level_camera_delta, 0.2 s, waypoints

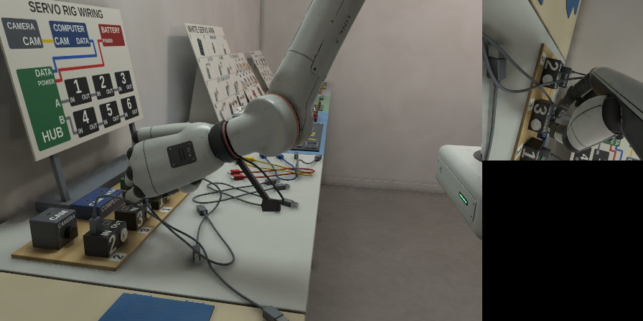R -169 265 713, -45 50 74, -85 1 -52, 0, tips 31 51 175, 31 84 178, 8 53 98, -14 52 85, -30 52 80. Base. Camera 344, 0 28 96, 100 -1 0

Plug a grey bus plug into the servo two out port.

R484505484500498500501t500506498i499495498m500500500r500499501l501500500 B500500500
